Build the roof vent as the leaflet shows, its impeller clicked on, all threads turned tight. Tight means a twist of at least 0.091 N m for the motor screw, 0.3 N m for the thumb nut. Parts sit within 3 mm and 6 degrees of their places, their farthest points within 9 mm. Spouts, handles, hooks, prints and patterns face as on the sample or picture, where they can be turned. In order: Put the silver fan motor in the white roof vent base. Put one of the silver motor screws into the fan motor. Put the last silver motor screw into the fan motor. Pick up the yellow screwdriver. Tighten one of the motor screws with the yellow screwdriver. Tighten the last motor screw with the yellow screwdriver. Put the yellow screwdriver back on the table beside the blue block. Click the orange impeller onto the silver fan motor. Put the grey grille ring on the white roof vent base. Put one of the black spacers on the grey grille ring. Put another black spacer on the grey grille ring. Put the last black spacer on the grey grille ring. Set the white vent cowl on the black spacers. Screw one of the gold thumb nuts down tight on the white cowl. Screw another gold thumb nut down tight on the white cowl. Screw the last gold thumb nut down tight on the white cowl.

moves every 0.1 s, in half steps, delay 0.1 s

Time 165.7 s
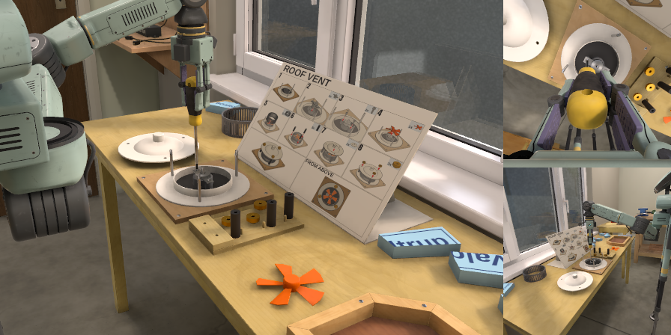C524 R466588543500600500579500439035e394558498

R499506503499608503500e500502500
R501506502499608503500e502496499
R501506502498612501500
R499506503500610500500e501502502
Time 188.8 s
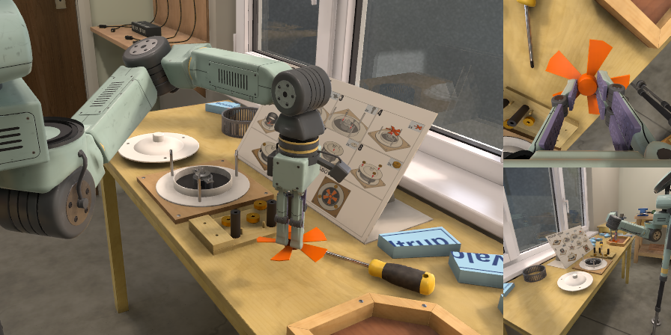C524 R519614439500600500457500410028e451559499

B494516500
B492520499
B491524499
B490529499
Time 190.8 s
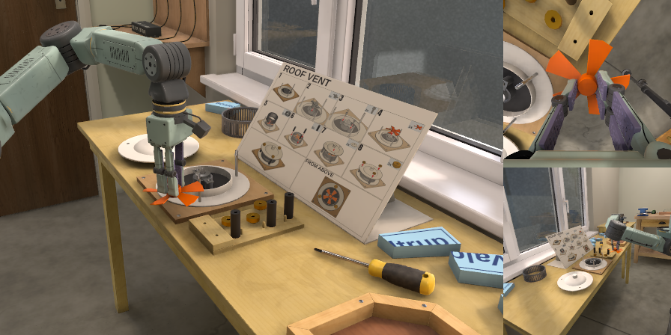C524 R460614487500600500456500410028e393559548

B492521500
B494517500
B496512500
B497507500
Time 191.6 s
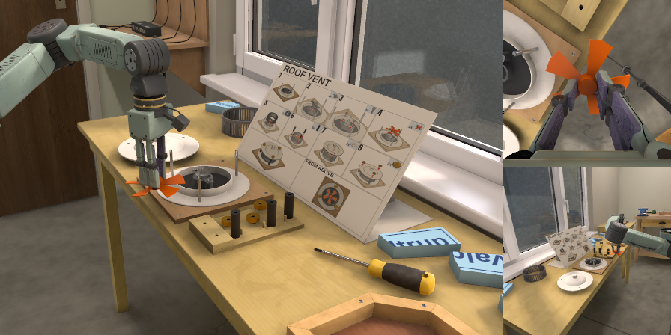C524 R450614494500600500456500410028e383559555

hold
R506490513500490500500
R514480531500480500500
R527478557500464500500
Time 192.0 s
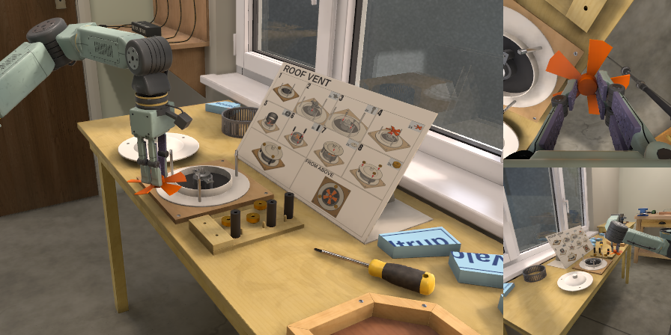C524 R451614495500600500459500409028e383558555

R536482579500448500500
R542488591500440500500
R545492595502436499500e496510506
R546500597502436499500e505526509
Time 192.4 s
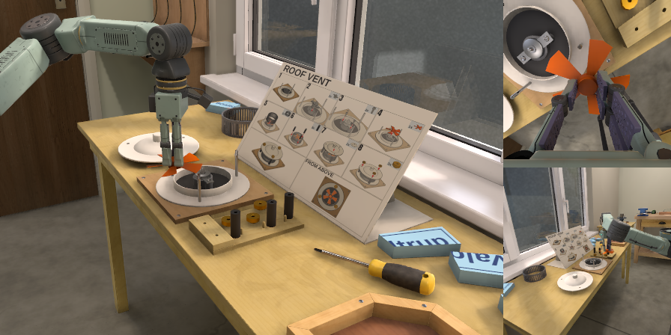C524 R459609514500600499499499400028e380556555

R545510595502436499500e508520506
R541526588502442499500
R534538573502452499500
R520544544501470497500
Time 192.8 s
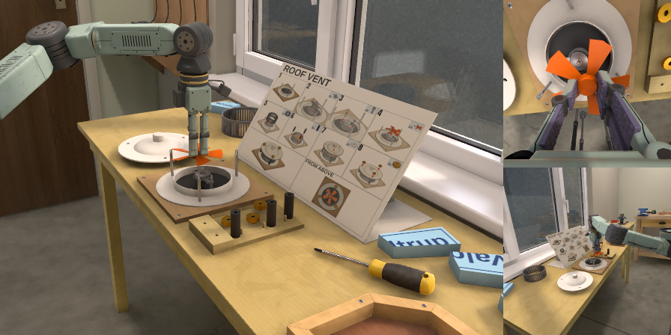C524 R468612531499600499539500408028e382560556

R509540516501488497500
R501524502
hold
hold
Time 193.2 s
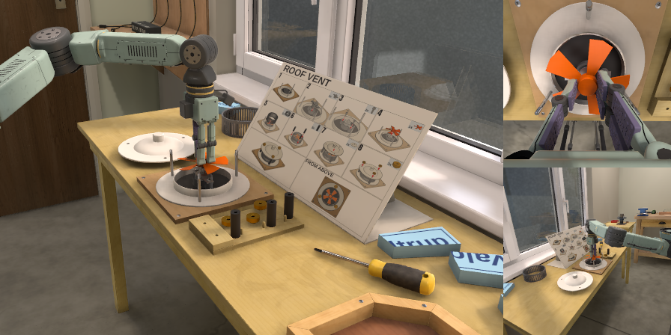C524 R470620537500600500552500414028e382563557

hold
R502500499
hold
R502508499
R502514499
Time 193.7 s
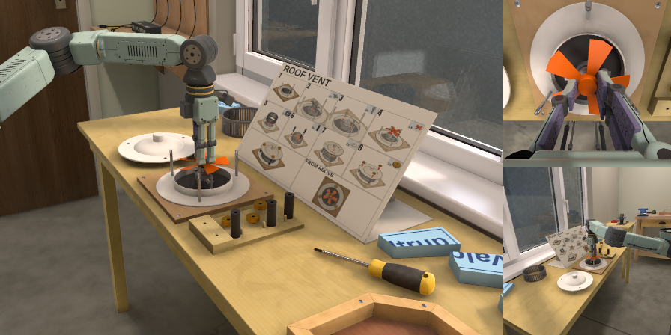C524 R471620537500600500551500414028e382563557

R499516498
R499514498
R500514500
R502516499
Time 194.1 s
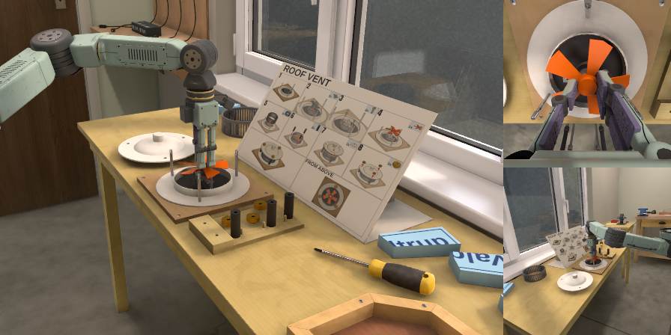C524 R470623537500600500551500414028e382565558

hold
hold
R500514500
R500522500
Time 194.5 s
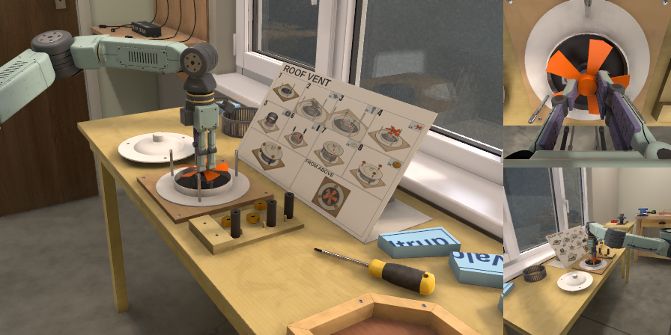C524 R471624537500600500551500414028e383565558

R502524499
hold
hold
R500514500
R500506500
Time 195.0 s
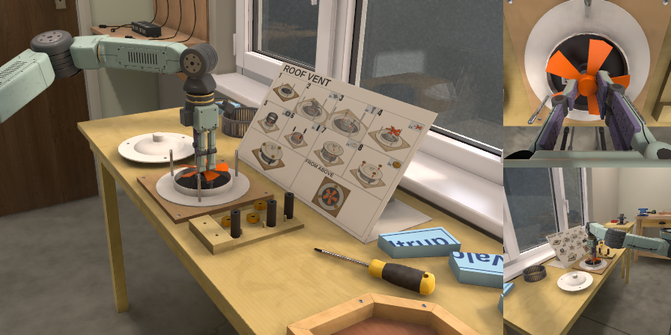C524 R471624537501600500551500414028e383566558

R502502499
R502498499
hold
hold
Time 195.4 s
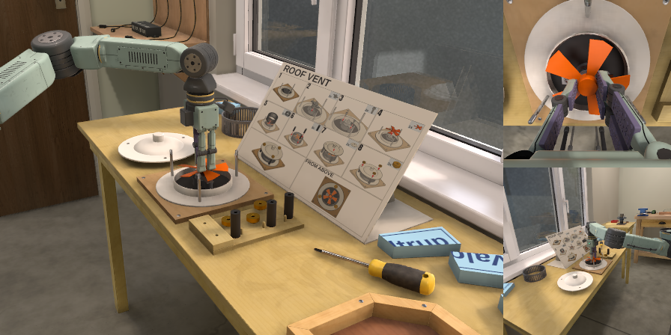C524 R471624537500600500551500414028e383565558

R502498499500498500512
hold
hold
hold
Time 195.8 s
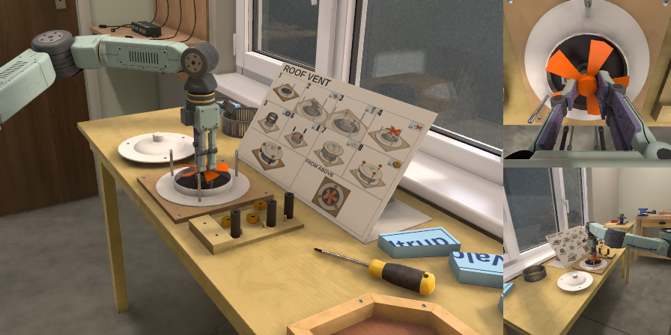C524 R471624537500600500552500415033e383565558

R498500501
hold
hold
hold
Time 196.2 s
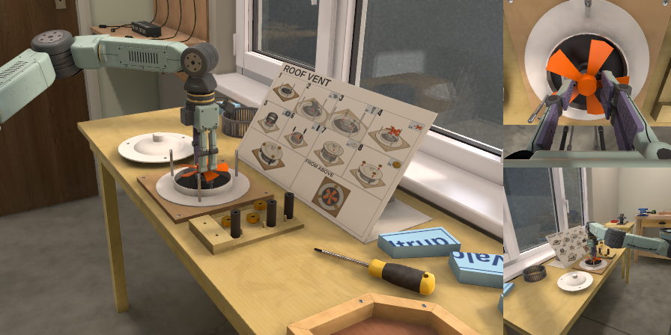C524 R471624537500600500552500415040e383565558

R500500500500500500475
hold
hold
hold
hold
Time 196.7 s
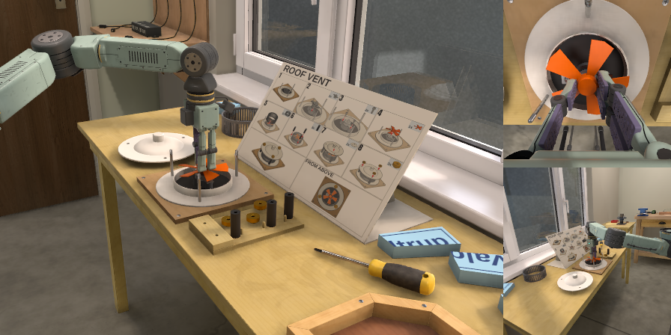C524 R471624537500600500552500415029e383565558

hold
hold
hold
hold
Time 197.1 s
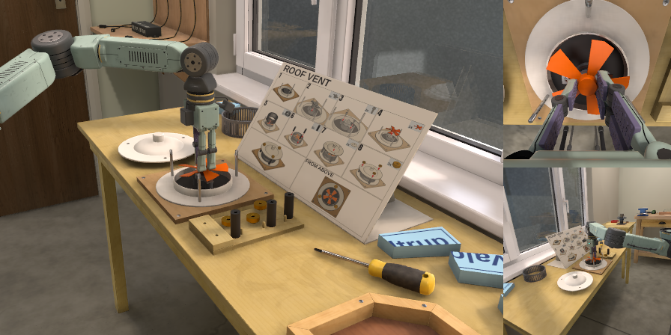C524 R471624537500600500552500415028e383565558

hold
R500510500
R500518500
R500528500
R500536500
hold
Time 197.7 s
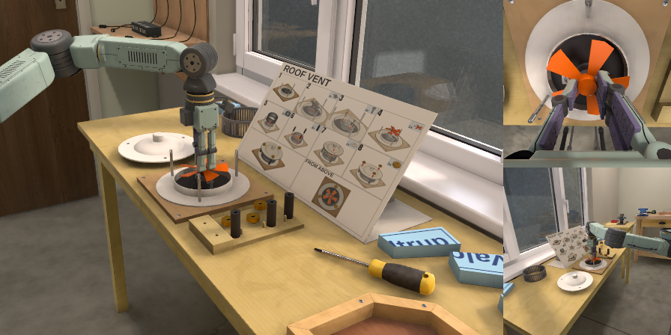C524 R471624537501600501552500415028e383565558

R500536500
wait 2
R500524500
R500514500
R500508500
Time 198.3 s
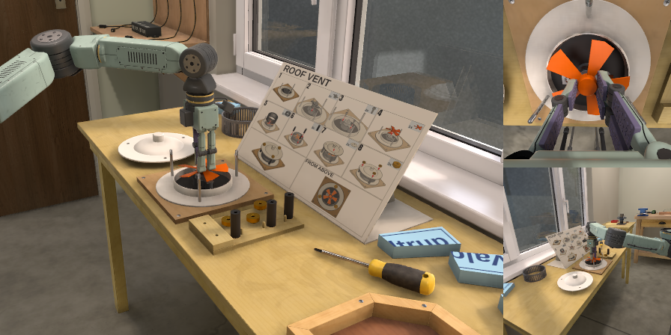C524 R471624537501600501552501415028e383565558

R500504500
R500500500
R500496500
hold
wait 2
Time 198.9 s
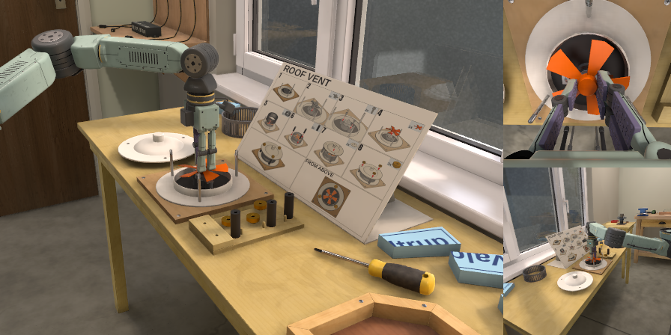C524 R471624537500600501552501415028e383565558

hold
R500492500
hold
hold
R500492500497500499512
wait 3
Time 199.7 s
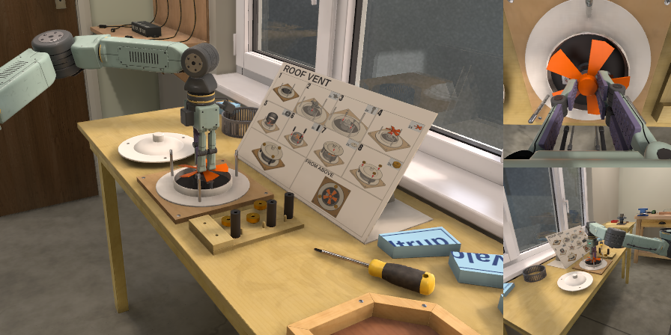C524 R471624537500600500552500415031e383565558

hold
hold
hold
hold
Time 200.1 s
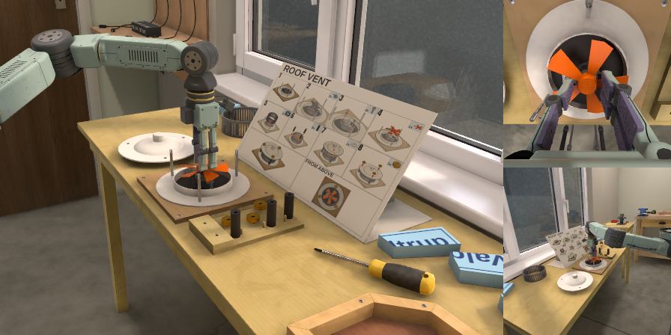C524 R471623537500600500552500415040e382565558

hold
hold
R500504500
hold
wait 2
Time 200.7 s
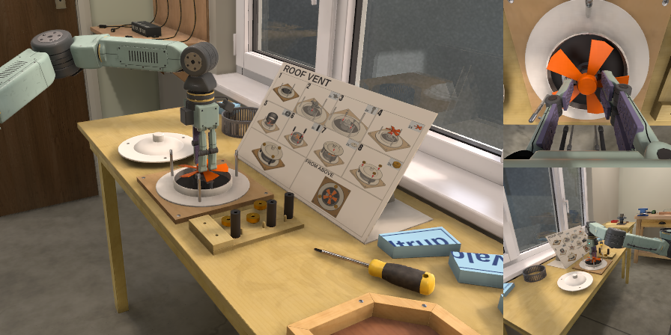C524 R471624537500600500552500415040e383565558

R501482502
R505466509503500497500
R514464537507500489500
R525472570512500484500
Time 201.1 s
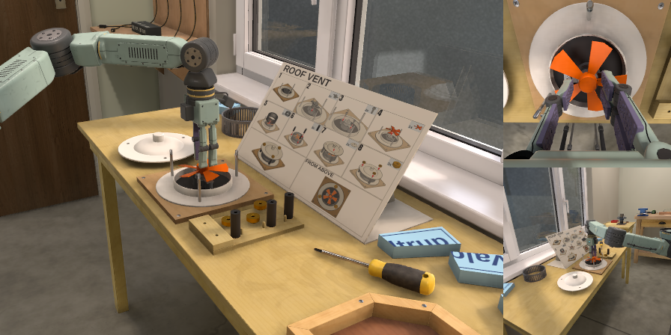C524 R471620538501600501552500415040e382563557

R532478593514498479500
R533482596517498475500
R532484599517498475500
R535486600517498475500
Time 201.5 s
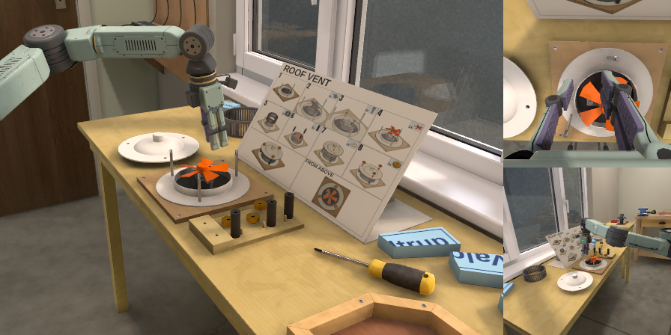C524 R477615555516598510553501415040e378562558

R535486602517500474500
R534486598517500474500
R535486600519498473500
R535490600519498473500
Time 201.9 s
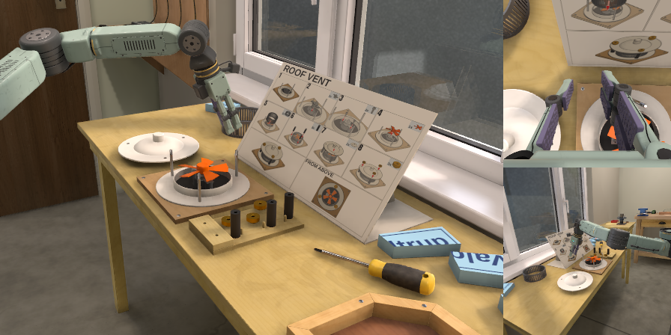C524 R485611577533592522554501416040e375565560

R535490602519498473500
R535492602517498474500
R534496598517500474500
R535500600519500473500
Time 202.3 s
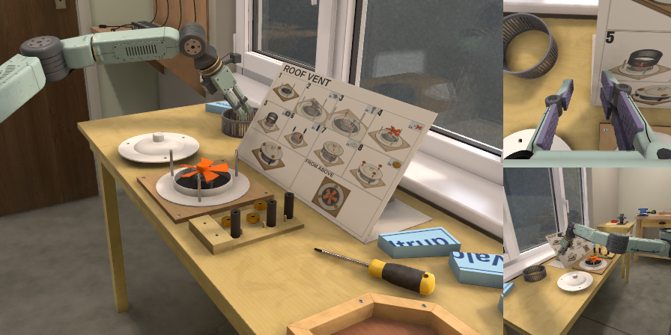C524 R491609596547582532555501417040e374570561

R536508600519498473500
R536516598517498474500
R530532585515500476500
R525544570513500481500
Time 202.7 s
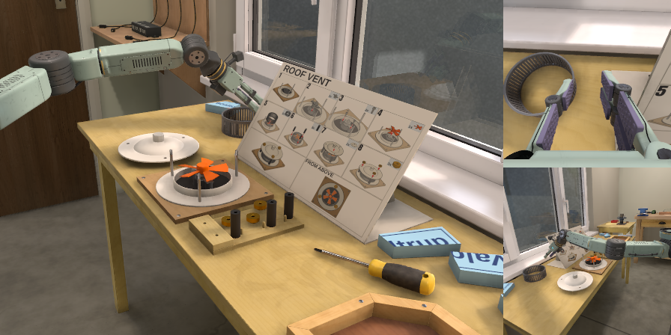C524 R500610620563566542556500417040e377579562

R516546543508498487500
R507536517
R502520506503500497500
hold
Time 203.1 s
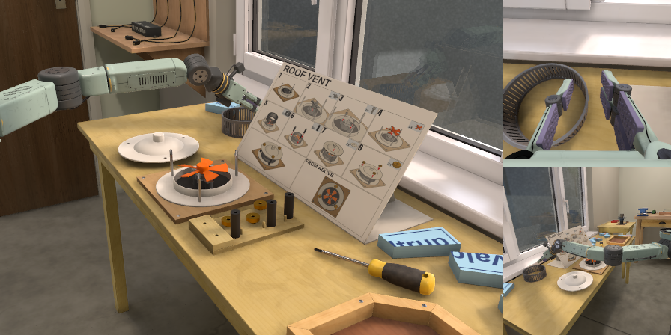C524 R503619631568557546556500417040e381587562

hold
hold
R504514499500500500490
R506528500
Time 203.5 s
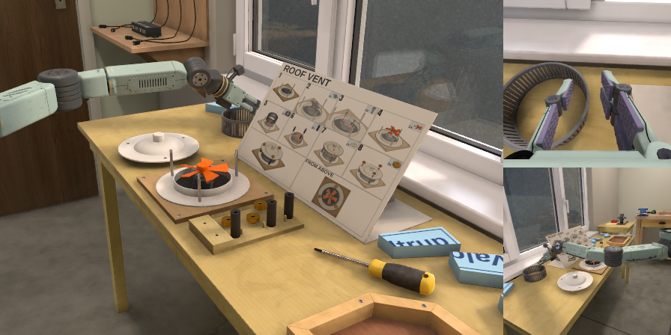C524 R503620631569556547556500417040e380588562

R506538500
R505538503
R504530501
R503518501
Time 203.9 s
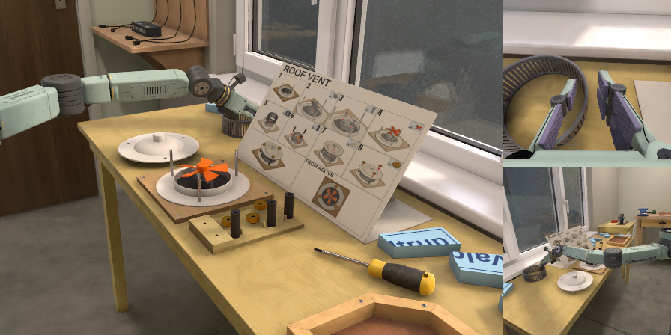C524 R505627631569556547556500417030e382592562

hold
R500502500
hold
hold
R500500500500500500470
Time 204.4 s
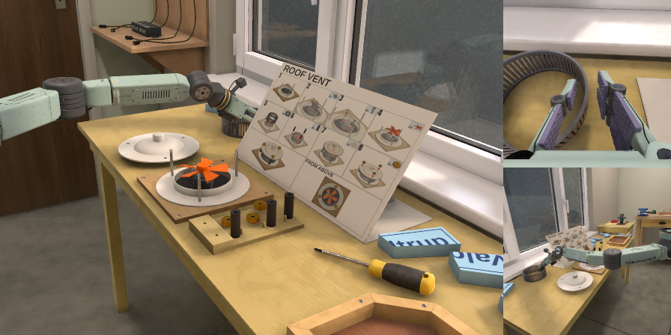C524 R505630631569556547556500417030e382593561

hold
hold
hold
hold
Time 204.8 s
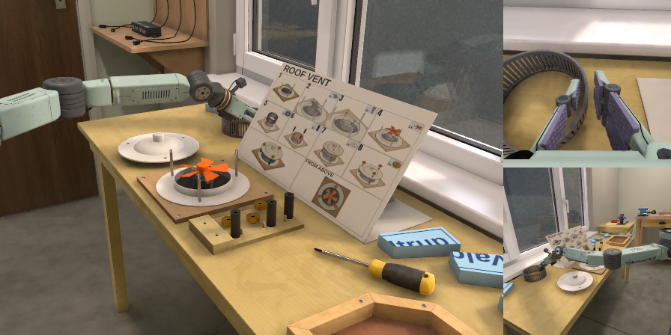C524 R505630631569556547556500417016e382593561

hold
hold
hold
hold
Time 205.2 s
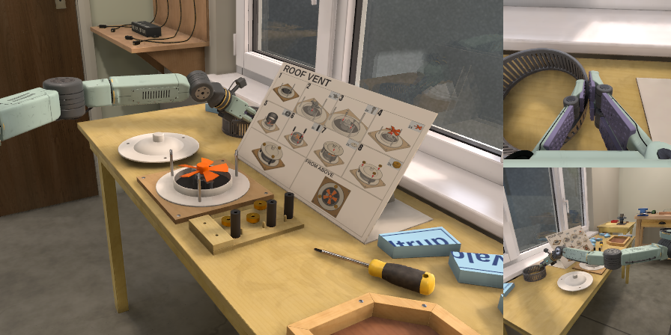C524 R505630631569556547556500417005e382593561

hold
R500484500
R499462498
R499434492
